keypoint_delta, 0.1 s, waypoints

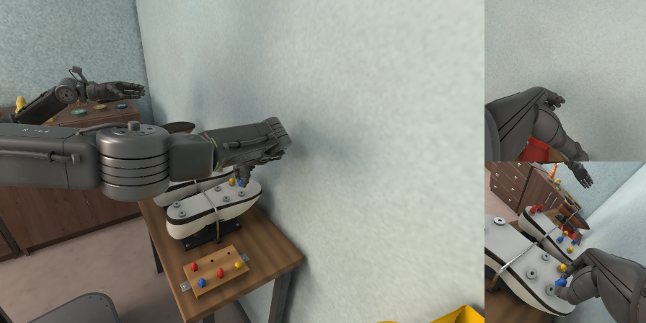R 12 431 588, 0 100 0, -51 0 86, 5, tips 13 28 104, 13 52 105, 6 38 53, -9 36 47, -18 34 43. L -369 291 900, 93 9 -36, -36 -2 -93, 81, tips 13 10 103, 18 -89 104, 3 -89 105, -11 -90 102, -24 -88 86. Base. Camera 592, 2 53 85, 100 -3 0

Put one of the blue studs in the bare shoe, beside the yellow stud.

R502522499496499504501499496t502511497i502490497m500500500r500501499l500500500 L500500501 B500500500
